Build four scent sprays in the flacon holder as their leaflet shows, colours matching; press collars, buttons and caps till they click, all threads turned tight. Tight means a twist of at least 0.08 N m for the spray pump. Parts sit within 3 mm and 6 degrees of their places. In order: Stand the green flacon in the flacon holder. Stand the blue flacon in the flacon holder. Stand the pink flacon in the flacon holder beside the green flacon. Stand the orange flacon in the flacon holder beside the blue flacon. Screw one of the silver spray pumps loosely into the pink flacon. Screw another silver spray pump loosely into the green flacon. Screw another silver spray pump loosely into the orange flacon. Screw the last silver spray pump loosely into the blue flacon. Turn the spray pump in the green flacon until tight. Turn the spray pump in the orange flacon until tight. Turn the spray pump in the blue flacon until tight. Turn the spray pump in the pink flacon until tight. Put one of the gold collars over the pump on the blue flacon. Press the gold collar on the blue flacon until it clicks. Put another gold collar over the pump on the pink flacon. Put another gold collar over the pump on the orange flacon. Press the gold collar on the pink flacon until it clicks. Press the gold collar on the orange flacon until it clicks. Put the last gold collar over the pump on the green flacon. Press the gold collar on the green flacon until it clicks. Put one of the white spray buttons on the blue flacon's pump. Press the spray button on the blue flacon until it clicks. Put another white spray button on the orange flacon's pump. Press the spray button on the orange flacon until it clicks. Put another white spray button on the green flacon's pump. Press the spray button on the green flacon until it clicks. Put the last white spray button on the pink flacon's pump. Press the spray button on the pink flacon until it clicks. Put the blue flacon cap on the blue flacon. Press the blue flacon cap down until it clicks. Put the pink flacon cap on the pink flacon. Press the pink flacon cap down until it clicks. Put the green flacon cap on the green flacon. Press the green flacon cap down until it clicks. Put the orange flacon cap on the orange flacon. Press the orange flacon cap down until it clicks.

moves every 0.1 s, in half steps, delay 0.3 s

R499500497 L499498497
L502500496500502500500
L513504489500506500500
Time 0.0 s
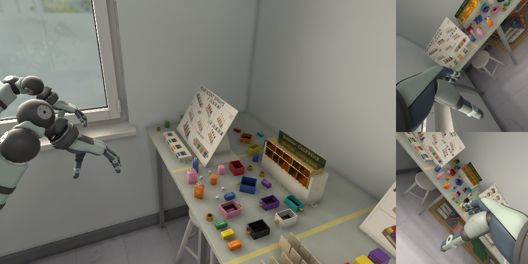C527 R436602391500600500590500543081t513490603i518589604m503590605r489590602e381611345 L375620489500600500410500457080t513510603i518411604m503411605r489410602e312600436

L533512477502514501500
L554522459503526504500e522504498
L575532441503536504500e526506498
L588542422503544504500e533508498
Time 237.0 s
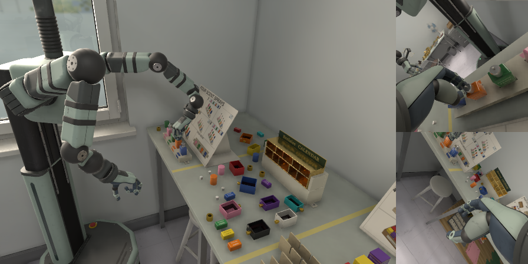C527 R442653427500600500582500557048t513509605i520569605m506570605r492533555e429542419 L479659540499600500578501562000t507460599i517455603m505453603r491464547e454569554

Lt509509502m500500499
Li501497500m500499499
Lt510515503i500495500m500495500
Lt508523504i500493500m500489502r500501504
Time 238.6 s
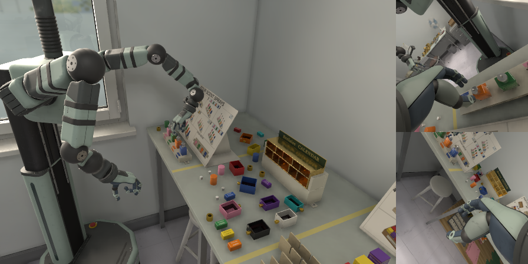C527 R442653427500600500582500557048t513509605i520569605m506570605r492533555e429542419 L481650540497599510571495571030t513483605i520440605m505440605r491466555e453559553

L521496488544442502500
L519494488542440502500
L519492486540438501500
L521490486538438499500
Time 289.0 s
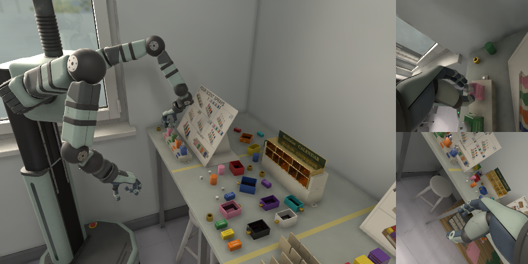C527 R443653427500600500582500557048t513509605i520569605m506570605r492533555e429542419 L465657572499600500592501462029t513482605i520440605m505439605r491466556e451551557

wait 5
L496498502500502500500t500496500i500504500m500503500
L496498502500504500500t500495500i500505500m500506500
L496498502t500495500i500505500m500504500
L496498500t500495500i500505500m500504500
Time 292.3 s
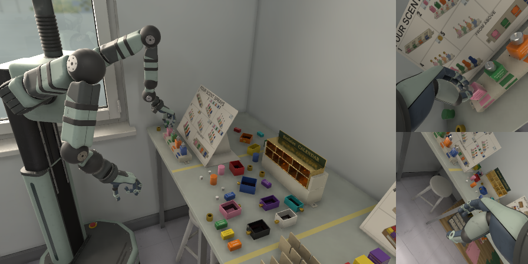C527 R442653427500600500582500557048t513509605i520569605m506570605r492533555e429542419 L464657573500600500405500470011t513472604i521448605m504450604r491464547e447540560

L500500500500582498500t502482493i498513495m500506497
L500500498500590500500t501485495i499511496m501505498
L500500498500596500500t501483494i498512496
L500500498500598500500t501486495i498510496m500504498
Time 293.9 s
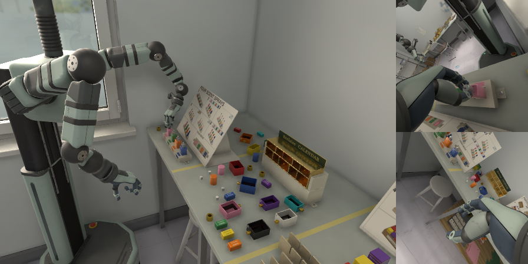C527 R442652427500600500582500557048t513509605i520569605m506570605r492533555e429542419 L465657573500600500567500574011t513473604i520448606m505450604r491464547e451561567

hold
L496500500500502500500
hold
hold
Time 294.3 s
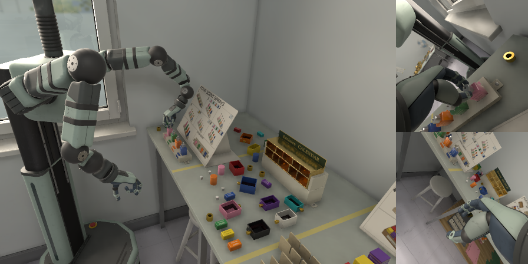C527 R443653427500600500582500557048t513509605i520569605m506570605r492533555e429542419 L465657573500600500589500545011t513473604i520447606m505450604r491464547e453563559

L498496498t501491497i499507497m500502499
Lt500497500i500502500m500501500
Lt500501500i500499500m500499500
L496498500500494500500
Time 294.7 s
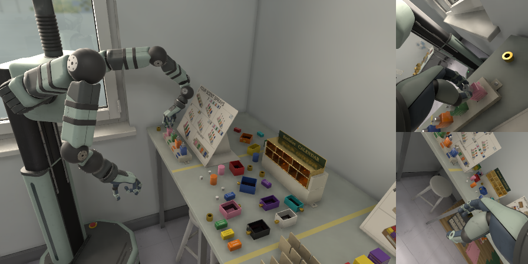C527 R442653427500600500582500557048t513509605i520569605m506570605r492533555e429542419 L465657573500600500589500545011t513473604i520448606m505450604r491464547e453563560

L496498500500474500500i500499500m500499500
L496500500500450500500t500500499i500499500m500499500
L496500502500422500500t500503500i500497500m500496500e482478566
L498498502500406500500t500506500i500495499m500494500r500501503
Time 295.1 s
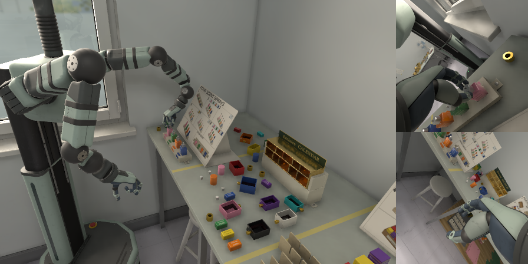C527 R442653427500600500582500557048t513509605i520569605m506570605r492533555e429542419 L465657573499600500588500548015t513475604i520446606m505449604r491464547e453562562

L498498502500398500500m500495501r500502505
L498498500500396500500m500497501r500502506
L498498498500396498500i500499500m500498501r500501505
L498498498500396500500t500500501r500500504
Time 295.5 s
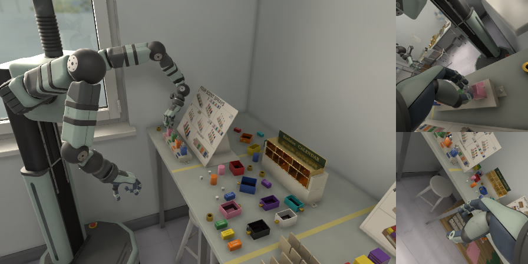C527 R442653427500600500582500557048t513509605i520569605m506570605r492533555e429542419 L465657573499600500546500589023t513479604i520442605m505444604r491465548e448556575

L498498500500396500500
L498498500500396500500
L496498500502396500500
L496498500502396500500
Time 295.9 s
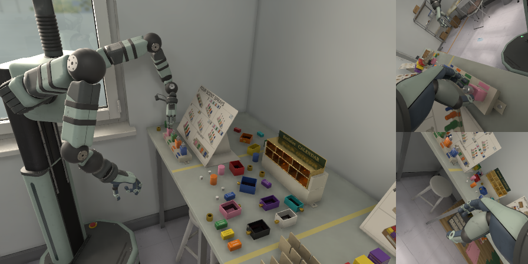C527 R442653427500600500582500557048t513509605i520569605m506570605r492533555e429542419 L465657573499600499472500596027t513481604i520440605m505441605r491466554e442548582

L498496500502396500500
L498496498502400498500
L498496498502414498500
L498498500500428500500
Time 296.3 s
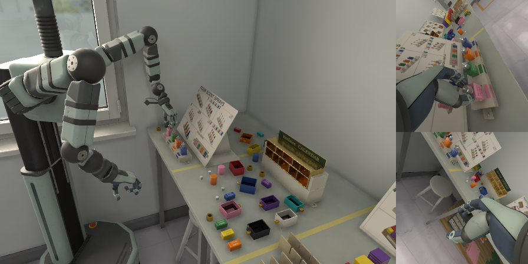C527 R442652427500600500582500557048t513509605i520569605m506570605r492533555e429542419 L464657573499600500414500550027t513480605i520440605m505441605r491466555e439543584

L498498500500434500500
L496500500500438500500e522490432
L498498498500442500500
L498498500500442500500
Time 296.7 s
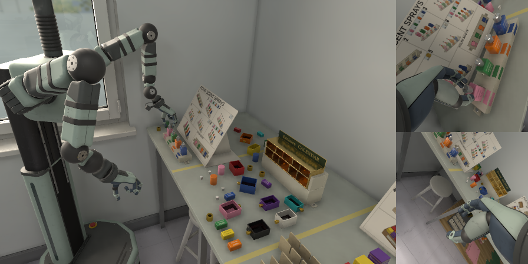C527 R442653427500600500582500557048t513509605i520569605m506570605r492533555e429542419 L464657573499600500400499493027t513480605i520440605m505441605r491466555e443539574

L498498502502438500500
L500498502502428500500
L500498502502420500500
L500500502502410500500
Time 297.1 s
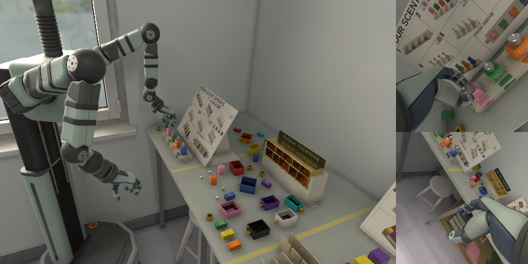C527 R442653427500600500582500557048t513509605i520569605m506570605r492533555e429542419 L464657573500600499412499452027t513480605i520440605m505441605r491466555e447540557

L498500502502402500500
L500500502502396498500
L498498502500394500500
L498500500500394500500
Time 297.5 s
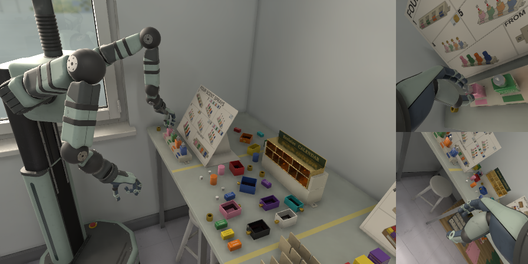C527 R442653427500600500582500557048t513509605i520569605m506570605r492533555e429542419 L464657572500600500446500416027t513480605i520440605m505441605r491466555e448542547

L498500500500396500500
L498500500500396500500
L496500500500394500500
L496498500500406502500
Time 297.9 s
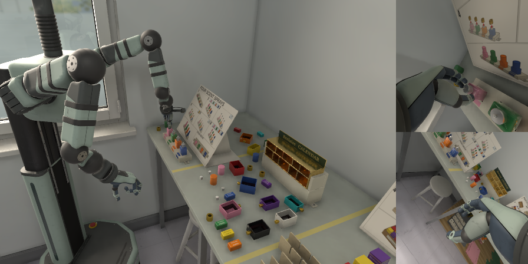C527 R442653427500600500582500557048t513509605i520569605m506570605r492533555e429542419 L465657572500600500528500404027t513480605i520440605m505441605r491466555e450546549

L496498500498422502500
L496500500498450500500
hold
L496498498500496500500
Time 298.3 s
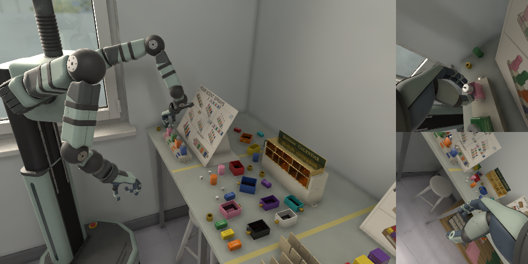C527 R443653427500600500582500557048t513509605i520569605m506570605r492533555e429542419 L465657572500600501584501446027t513480605i520440605m505441605r491466555e451552559

L498498498
hold
hold
Lt500499499i500499500
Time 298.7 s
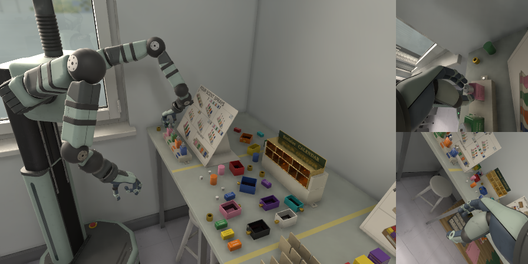C527 R442653427500600500582500557048t513509605i520569605m506570605r492533555e429542419 L465657572500600500592500461027t513480605i520440605m505441605r491466555e451553561

L498500500500502500500t500495499i500503500m500503500
L498500500500504500500t500495500i500504500m500505500
L498500500
Lt500497500i500504500m500505500
Lt500497500i500504500
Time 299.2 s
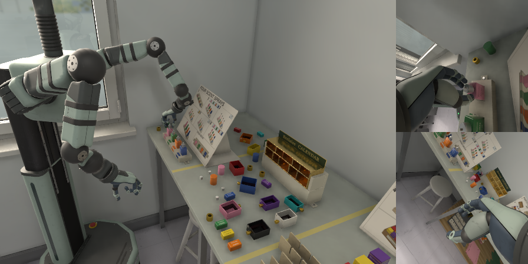C527 R442653427500600500582500557048t513509605i520569605m506570605r492533555e429542419 L465657572499600500591501460023t513478604i520442605m505443605r491466555e451553561

Li500504500
Lt500496499i500501500m500501499
L498500500500506500500t501488496i499505498m500505498r500500498
L498500500500524500500t502480492i498509497m500508496
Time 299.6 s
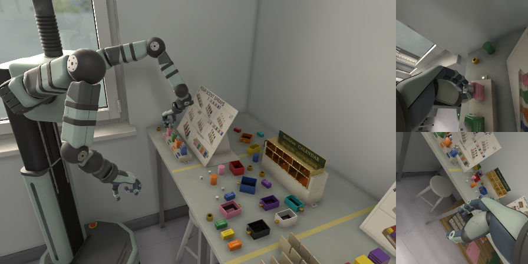C527 R442653427500600500582500557048t513509605i520569605m506570605r492533555e429542419 L465657572499600500591501459014t513474605i520446605m505448605r491466555e451553560

L496498500500548500500t502481492i498510496m500509496r500500498
L496498500500572498500t502484494i499510497m500507497r500500498
L498498500500588498500t501488496i499509497m500505498r500500498
L498498502500596500500r500500498
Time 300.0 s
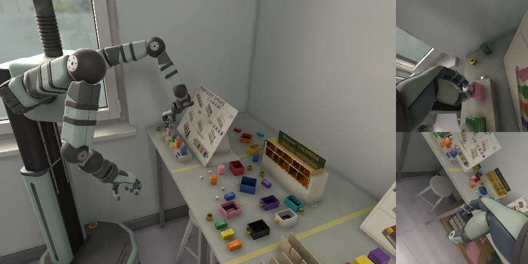C527 R443653427500600500582500557048t513509605i520569605m506570605r492533555e429542419 L465657572499600500582501443010t513471603i520446605m505450604r491466553e451552557

L498498502500598500500r500500498
L498498502500596500500r500500498
L498498502500598498500
L496500502500596498500r500499498e495488492
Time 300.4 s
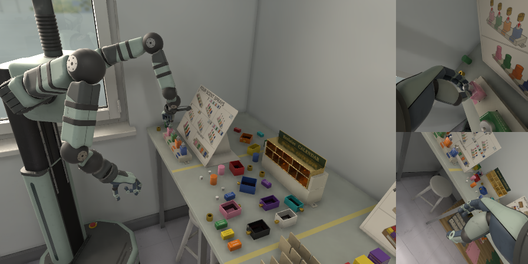C527 R442653427500600500582500557048t513509605i520569605m506570605r492533555e429542419 L465657572499600500530500404010t513471604i520446605m506451604r491466551e450546548

L496498502498598498500
L498498502498598500500
L500498502500596498500i499508498m499504499r500499499
L500498500500582498500e494490551
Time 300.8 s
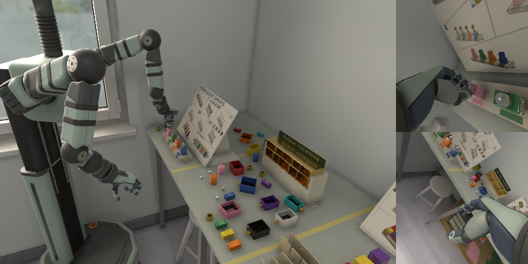C527 R442653427500600500582500557048t513509605i520569605m506570605r492533555e429542419 L464657573500600500460500408010t513471604i520446605m506451604r491465548e449543546

L498498500500568498500t501486495i499509497r500499499
L498498500500560500500t500488496e486488573
L498500500500560500500t500487496i498510497
L498500500500560500500
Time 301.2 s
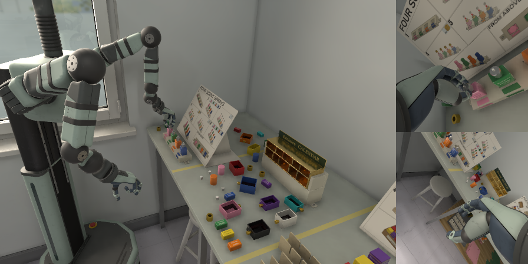C527 R442653427500600500582500557048t513509605i520569605m506570605r492533555e429542419 L464657573500600500415500447009t513471604i520446605m505452604r491464547e447541556

L500498500498560500500t502484494i498511497m500504498
L500498500498566500500t502482493i498513496m500506498
L500498500500578498500
L500498498500588498500t502484494m500505498
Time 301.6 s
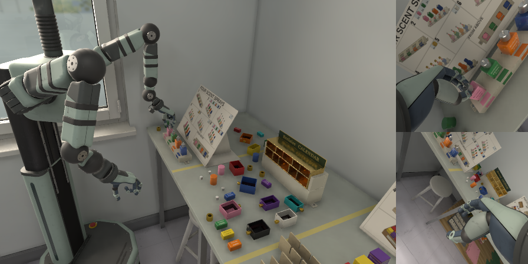C527 R442653427500600500582500557048t513509605i520569605m506570605r492533555e429542419 L464658573499600500401499486009t513470604i520446605m505452604r491464547e443540574

L500498498498594500500t501486495i498510497m500503499
L500498498500598500500t501489497i498509498m500501500
L500498498500598498500t500496499i499506499m501498501
L500500496500598500500t500498500i499505499m501497501
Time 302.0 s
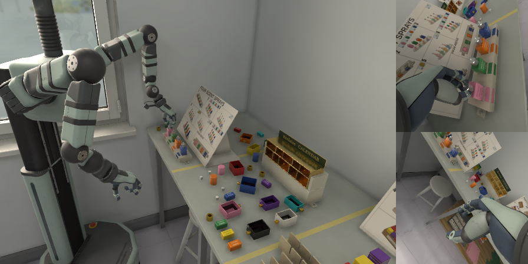C527 R442652427500600500582500557048t513509605i520569605m506570605r492533555e429542419 L465658574500600500411500545008t513470604i521446605m505453604r491464547e440543584

L498500498500598500500t500499500i499504499r500501501
L496500498500598500500t500498499r500501502
L496500496500598500500r500501503
L498498496500596502500t500498499
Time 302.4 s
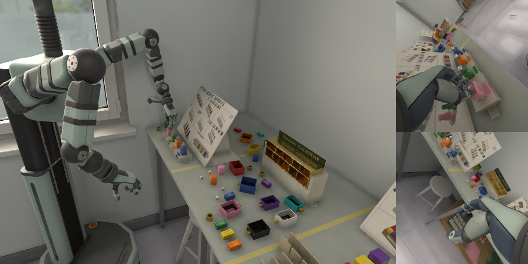C527 R442653427500600500582500557048t513509605i520569605m506570605r492533555e429542419 L465658574501600500462500593011t513472605i520446606m505451605r491464547e443549582

L498498496500596502500r500501502
L496500498500598500500t500495499i499505499m500501500
L496500498500596500500t500492498i499506498m500502499r500500499
L496500498500590500500t501491498m500503499
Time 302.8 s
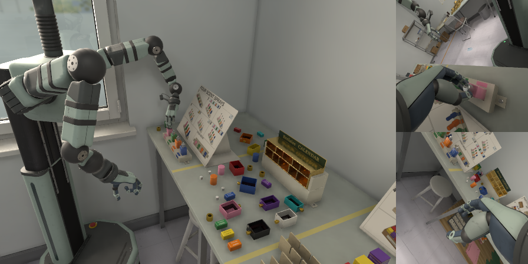C527 R443653427500600500582500557048t513509605i520569605m506570605r492533555e429542419 L465657573500600500532500595012t513473604i520446606m505450605r491465550e448556576

L496500496500578500500t501492498r500499498
L496498496500558500500t501493498m500502499r500499498
L496498498500530500500t501494498i500504499m500501499
hold
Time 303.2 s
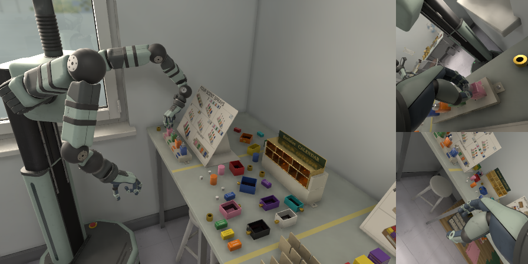C527 R443653427500600500582500557048t513509605i520569605m506570605r492533555e429542419 L465658573500600500583501555011t513473604i520447605m505451605r491465549e452562564

Lm500501500r500500501
Lt500492498i499506499m500502500
Lm500502499r501500500
Lt500497499i500502499m500501499r500500499
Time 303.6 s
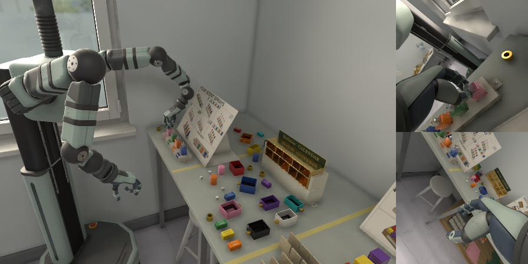C527 R442653427500600500582500557048t513509605i520569605m506570605r492533555e429542419 L465658573499600500590501544011t513473604i520446605m505451605r491464548e453563560

L498498498t500501500i500500499m500499500
L498496500i500499500m500499500
L498496500500498500500t500501500i500499500m500499500
L496498500500478500500t500501500i500499500m500498500
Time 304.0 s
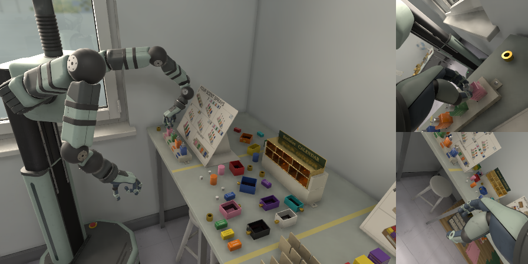C527 R442653427500600500582500557048t513509605i520569605m506570605r492533555e429542419 L465658573499600500590501544012t513473604i520446605m506451605r491464548e453563560

L496500500500452500500t500503500i500497500m500497500
L496500502500424500500t500506500i500494500m500492500r500501502
L498500502500406500500i500496500r500501504
L496498502500398500500i500499500r500502505
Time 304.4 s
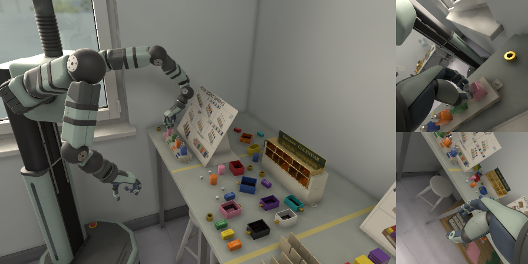C527 R443653427500600500582500557048t513509605i520569605m506570605r492533555e429542419 L465657573499600500582501558016t513475604i520444605m506448605r491464548e452562564

L498498500500394500500r500501505
L498498500502396500500
L498498500502398500500r500500502e469460541
L496498500500396500500
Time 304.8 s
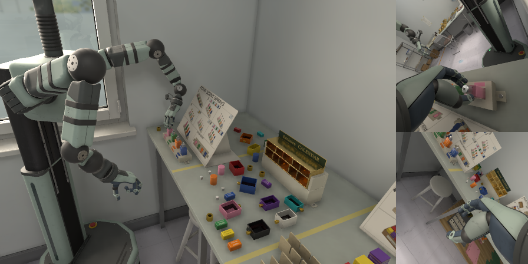C527 R442652427500600500582500557048t513509605i520569605m506570605r492533555e429542419 L465658573499600499523501597026t513480604i520441605m506441605r491466553e447555577

L496498498500396498500
L496498500502398500500
L498498500502398500500
L498498498500396500500
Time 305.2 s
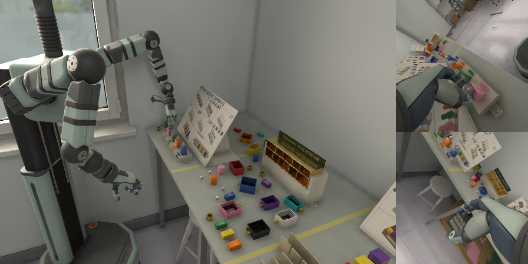C527 R442652427500600500582500557048t513509605i520569605m506570605r492533555e429542419 L465658573500600499449500586026t513480604i520441605m506441605r491466555e441547585

L498498498500398498500
L498496500502410498500
L498496500502424500500r500500501
L498498498500434500500
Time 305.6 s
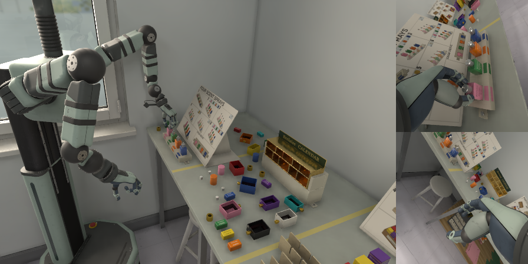C527 R442652427500600500582500557048t513509605i520569605m506570605r492533555e429542419 L464658573499600499404500529026t513480604i520441605m506441605r491466555e438543585

L498500498500438500500
L498498500500440500500
L498498500502440500500e525504418
L498498500502440500500
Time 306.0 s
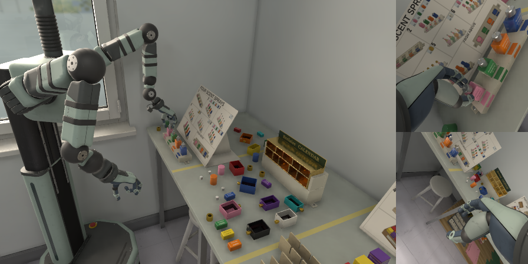C527 R442653427500600500582500557048t513509605i520569605m506570605r492533555e429542419 L464658573499600499402499478026t513480604i520441605m506441605r491466556e443540573

L500498502502430500500
L500498504500422500500
L500498502502412500500
L498500502502404500500
